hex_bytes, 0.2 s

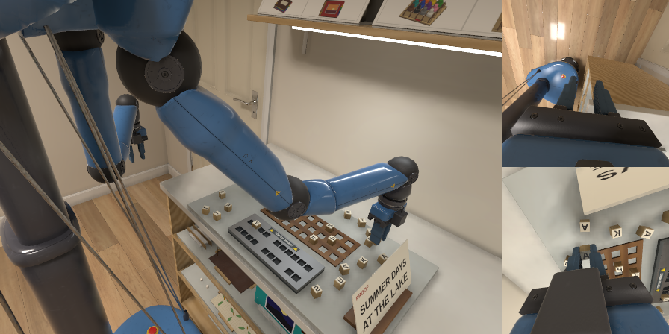R 395 579 615, 1 100 0, -82 1 -57, 19. L -442 582 1038, 0 100 0, 75 0 66, 34. Base. Camera 1502, 2 51 86, 100 -4 0

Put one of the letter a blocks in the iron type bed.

76CA757FE7F47EF3E8FFF800800800800800800A3F800800800
